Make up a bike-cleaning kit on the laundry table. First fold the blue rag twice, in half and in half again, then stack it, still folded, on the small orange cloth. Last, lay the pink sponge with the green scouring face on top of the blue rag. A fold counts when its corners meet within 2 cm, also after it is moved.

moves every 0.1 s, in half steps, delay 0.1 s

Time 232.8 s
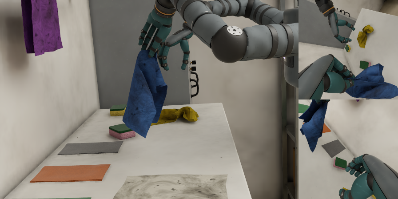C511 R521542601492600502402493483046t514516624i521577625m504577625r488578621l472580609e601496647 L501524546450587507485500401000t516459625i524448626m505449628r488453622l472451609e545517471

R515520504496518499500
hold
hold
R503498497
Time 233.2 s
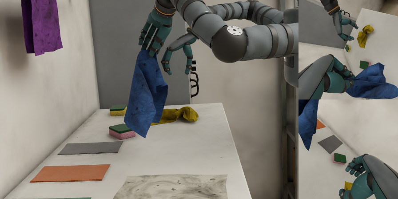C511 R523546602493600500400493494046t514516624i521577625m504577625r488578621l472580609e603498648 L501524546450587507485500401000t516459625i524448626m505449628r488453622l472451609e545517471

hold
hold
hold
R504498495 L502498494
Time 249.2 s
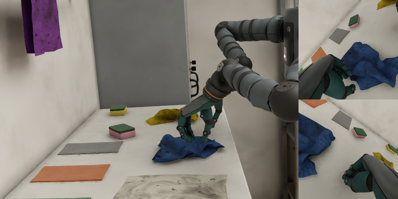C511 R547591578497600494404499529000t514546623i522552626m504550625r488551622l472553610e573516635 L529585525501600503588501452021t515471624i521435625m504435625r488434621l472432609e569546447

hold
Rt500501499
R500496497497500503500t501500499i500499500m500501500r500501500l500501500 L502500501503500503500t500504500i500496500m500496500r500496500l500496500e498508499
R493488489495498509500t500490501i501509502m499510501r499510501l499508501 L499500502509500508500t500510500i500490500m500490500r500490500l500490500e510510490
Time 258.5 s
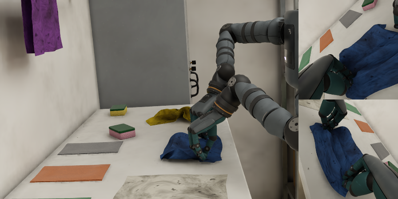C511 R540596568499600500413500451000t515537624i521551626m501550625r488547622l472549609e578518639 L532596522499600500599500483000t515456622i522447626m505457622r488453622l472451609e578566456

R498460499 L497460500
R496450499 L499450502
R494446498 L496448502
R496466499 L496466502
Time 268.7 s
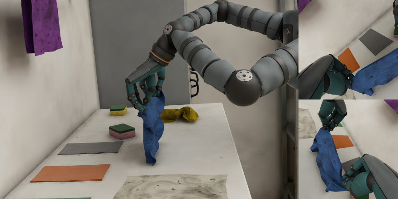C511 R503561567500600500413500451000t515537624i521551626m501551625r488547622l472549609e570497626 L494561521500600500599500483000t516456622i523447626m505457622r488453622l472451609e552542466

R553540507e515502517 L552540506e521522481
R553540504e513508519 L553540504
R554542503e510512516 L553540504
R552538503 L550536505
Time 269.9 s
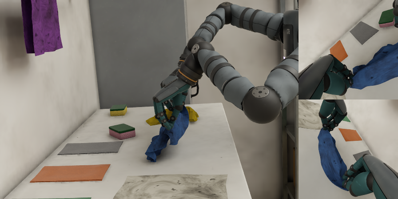C511 R518573568500600500413500451000t515537624i521551626m501551625r488547622l472549609e575499632 L510573522500600500599500483000t516456622i523447626m505457622r488453622l472451609e559550460

hold
hold
hold
hold
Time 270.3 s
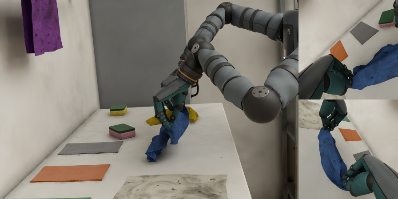C511 R518573569500600500413500451000t515537624i521551626m501551625r488547622l472549609e575499632 L510573522500600500599500483000t516456622i523447626m505457622r488453622l472451609e559549460

hold
hold
R488470498501500506500 L488470498502500507500
R476442498503500513500 L476442498503500513500
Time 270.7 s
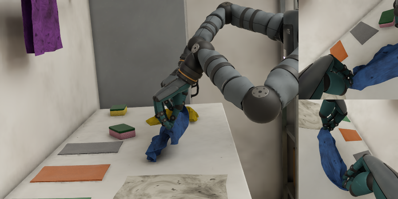C511 R517570569499600500413499451000t515537624i521551626m501551625r488547622l472549609e575498632 L508570522498600501599502483000t516456622i523447626m505457622r488453622l472451609e558549460

R470432496505500517500 L468432498502500517500
R467436496503500518500 L467434496503500518500
R466438498502502520500e502476488 L467438496505500519500
R466438498504502521500 L464440497504500521500
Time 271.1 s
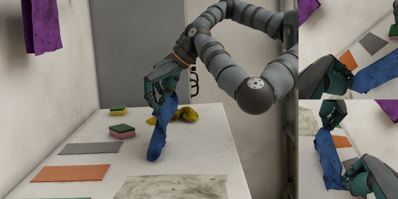C511 R509556568485599502414488451000t515537624i521551626m501551625r488547622l472549609e577493631 L500556522485599503597515483000t516456622i523447626m505457622r488453622l472451609e555544461

R463440498505500522500 L461438497504500524500
R458440497505500525500 L458438497505500525500
R456438497506500528500 L456438497506500528500
R453436498506500531500 L451436497506500531500
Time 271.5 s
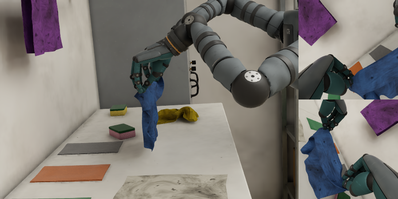C511 R498542568467594506417474451000t515537624i521551626m501551625r488547622l472549609e576489628 L490542521467594507593534484000t515456622i523447626m505457622r488453622l472451609e553540462

R453446498506500531500 L454446496506500531500
R456460497504500529500e486502486 L457460496504500529500
R460486498504500527500 L460486496506500528500
R467508496504500524500 L467506496504500524500
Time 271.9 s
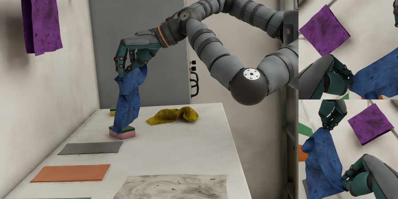C511 R487533567447584510424459449000t515537624i521552626m501551625r488547622l472549609e574490626 L478533521447584510583554485000t515456622i523447626m505457622r488453622l472451609e553540462

R483510496501500514500 L481510498501500514500
R497502500
hold
L506498499502500501500
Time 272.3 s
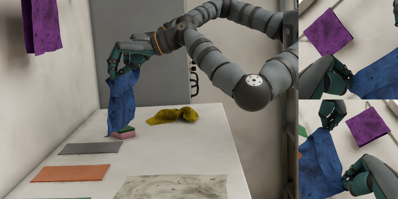C511 R484534567442581511427455449000t515537624i521552626m501551625r488547622l472549609e572493626 L475535521442581511580559486000t515456622i523447626m505457622r488453622l472451609e554543461

Le498494499
hold
hold
R503500500
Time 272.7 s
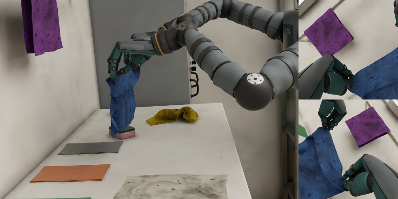C511 R484534567442581511427455449000t515537624i521552626m501551625r488547622l472549609e572493626 L475535520442581511580559486000t515456622i523447626m505457622r488453622l472451609e555542461

hold
hold
hold
hold
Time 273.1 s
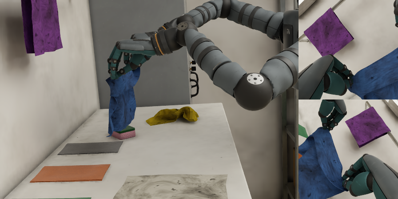C511 R484534567442581511427455449000t515537624i521552626m501551625r488547622l472549609e572493626 L475535520442581511580559486000t515456622i523447626m505457622r488453622l472451609e555542461

hold
hold
hold
hold
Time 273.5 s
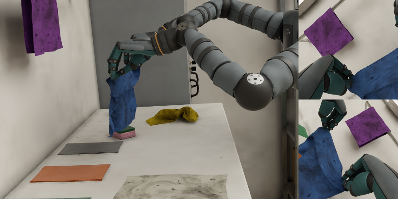C511 R484534567442581511427455449000t515537624i521552626m501551625r488547622l472549609e572493626 L475535520442581511580559486000t515456622i523447626m505457622r488453622l472451609e555542461

hold
hold
hold
hold
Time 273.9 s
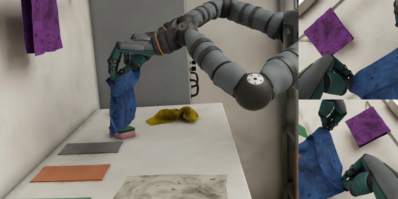C511 R484534567442581511427455449000t515537624i521552626m501551625r488547622l472549609e572493626 L475535520442581511580559486000t515456622i523447626m505457622r488453622l472451609e555542461

hold
hold
hold
hold
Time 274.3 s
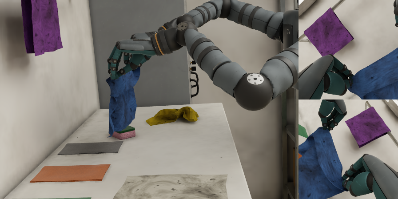C511 R484534567442581511427455449000t515537624i521552626m501551625r488547622l472549609e572493626 L475535520442581511580559486000t515456622i523447626m505457622r488453622l472451609e555542461

hold
hold
hold
hold
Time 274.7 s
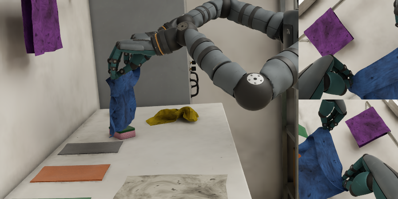C511 R484534567442581511427455449000t515537624i521552626m501551625r488547622l472549609e572493626 L475535520442581511580559486000t515456622i523447626m505457622r488453622l472451609e555542461

hold
hold
hold
hold
hold
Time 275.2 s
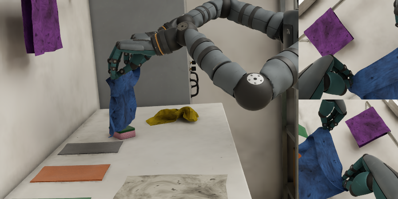C511 R484534567442581511427455449000t515537624i521552626m501551625r488547622l472549609e572493626 L475535520442581511580559486000t515456622i523447626m505457622r488453622l472451609e555542461

hold
R504502501502500501500 L504502501
R504520501 L504520501500500503500
R503540500502500504500 L504538501
R503548500501498506500 L504544501499500504500
R507544501 L507544501
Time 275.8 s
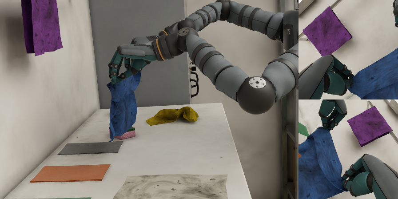C511 R484540567441580512428454448000t515537624i521552626m501551625r488547622l472549609e570499627 L476540521441580511579560486000t515456622i523447626m505457622r488453622l472451609e557546460

R518542500500500503500e495528506 L518542500500500503500
R535540498 L535538498
R567538497 L565536496
R591538496500500497500 L591538496
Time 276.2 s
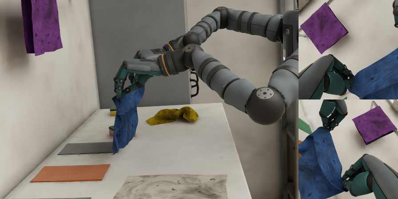C511 R488549567439579511429453448000t515537624i521552626m501551625r488547622l472549609e570504629 L479549520440579511578561486000t515456622i523447626m505457622r488453622l472451609e561550458

R597540498499500492500e518516522 L597540498499500492500e538514472
R588542499499500486500e515508517 L590542501497500485500e526506480
R580544500496500479500e513506513 L580544500496500479500e517506488
R574546501496500473500 L572546500496500473500e512506494
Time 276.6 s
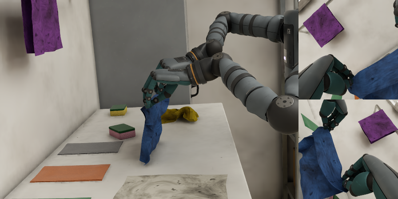C511 R510559566445583510426457448000t515537624i521552626m501551625r488547622l472549609e575508635 L501559520445583510582556486000t515456622i523447626m505457622r488453622l472451609e571555450

R568544501496500471500 L568544501494500469500e504504501
R564544500495500468500 L564542500494500467500e498502506
R557542500495500465500 L557540500492500465500e494502508
R548536501494500467500 L548536501494500467500e491502511
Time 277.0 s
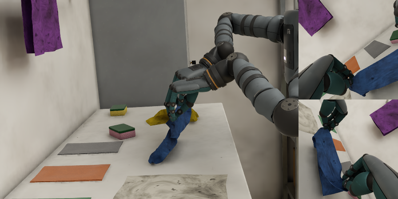C511 R525569566466594507418473450000t515537624i521551626m501551625r488547622l472549609e578508637 L516569519466594507592534484000t516455622i523447626m505457622r488453622l472451609e572555451

R543532501494500467500 L544532503495500468500
R540530502495500468500 L541530500492500468500m500506497
R537528499495500468500 L537528499492500468500
R537528499494500469500 L536528501495500468500
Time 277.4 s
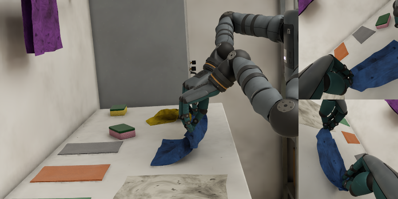C511 R535577566490599502413493451000t515537624i521552626m501551625r488547622l472549609e579507638 L527577519490600501598510483000t516455622i523446627m505457622r488453622l472451609e570556453

R536528501494500469500 L534528499495500468500i495529486
R531526500494500469500 L531526500496500471500
R520516498497500482500 L520516501497500482500
R508504499499500494500 Lt506466478i495530485
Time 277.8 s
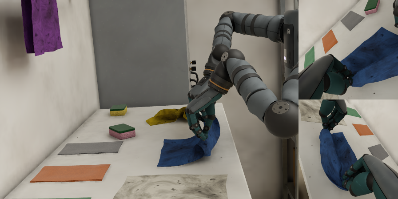C511 R543583566513599498413510451000t515537624i521552626m501551625r488547622l472549609e579507638 L534582519513599498598487483000t515454622i523446627m504458622r488453622l472451609e569558456

R504500501
hold
hold
Lm501506497
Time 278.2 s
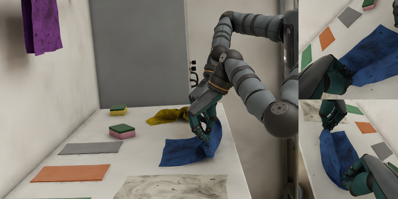C511 R543583566514599498414511451000t515537624i521552626m501551625r488547622l472549609e579507638 L535583519514599498597486483000t515454622i523446627m504458622r488453622l472451609e568558456

L501500498
hold
L501500498
L500500500
hold
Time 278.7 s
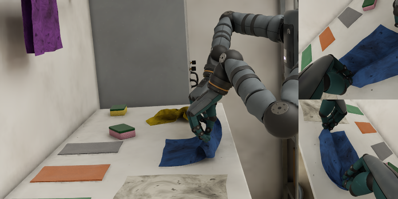C511 R543583566514599498414511451000t515537624i521552626m501551625r488547622l472549609e579507638 L534583519514599498597486483000t515454622i523446627m504459622r488453622l472451609e569558456

hold
hold
R503502500495500483500 L503500500489502488500e474490520
R503502500490500468500 L504502501478502477500e451474532
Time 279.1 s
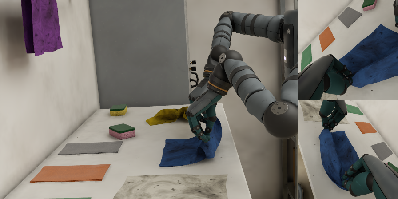C511 R543583566515599497414512451000t515537624i521552626m501551625r488547622l472549609e578507638 L534583519515599497597485483000t515454622i523446627m504459622r488453622l472451609e566557457

R497502500488502467500t506543475 L500504503477504474500e450466529
R498502499489502473500 L500504503480504476500e460468527
R501504498490502477500 L503504503484504479500e467472522
R503504500494502479500 L503504500488504483500e475474515
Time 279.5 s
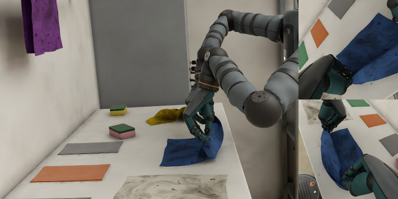C511 R543584565538592489418527450000t515537624i521552626m501551625r488547622l472549609e577507636 L535584519533592480592464484000t515454622i523445627m504459622r488453622l472451609e557550463

R503506500497500485500 L500506500492502488500e483480512
R500510500498500490500 L499510502496500492500
R496518505498500493500 L496516505498500493500e492488504
R494522508499500494500 L494522508499500494500e489480501
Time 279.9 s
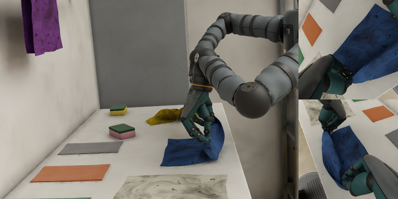C511 R543586565547587486421535449000t515537624i521552626m501551626r488547622l472549609e575510636 L535586519541588475588455485000t515454621i523445627m504459622r488453622l472451609e554547465

R491522508 L491522508e493490502
R492520507500500503500 L491520505503500503500e497498503
R495516506502500510500 L493516505505498509500e503500493
R494514508505500517500 L493514505507498513500
